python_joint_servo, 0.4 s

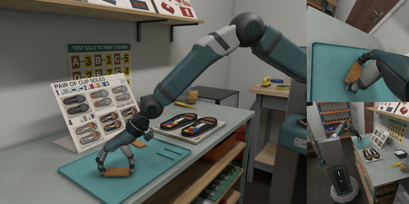R joints 49 49 87 7 2, 514 -490 23, 1 1 -100, 64 -77 0, 75, tips 15 1 124, 24 92 125, 7 91 125. Torso joints 630. Base. Camera 949 17 422, -75 -61 -25, -63 78 0
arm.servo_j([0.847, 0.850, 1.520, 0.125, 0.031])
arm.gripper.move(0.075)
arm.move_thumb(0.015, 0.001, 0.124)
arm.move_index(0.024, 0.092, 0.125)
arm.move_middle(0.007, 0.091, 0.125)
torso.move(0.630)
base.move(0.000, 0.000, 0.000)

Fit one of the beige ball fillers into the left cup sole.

arm.servo_j([0.927, 0.744, 1.632, 0.117, 0.056])
arm.gripper.move(0.060)
arm.move_thumb(0.016, 0.010, 0.124)
arm.move_index(0.024, 0.089, 0.126)
arm.move_middle(0.007, 0.087, 0.125)
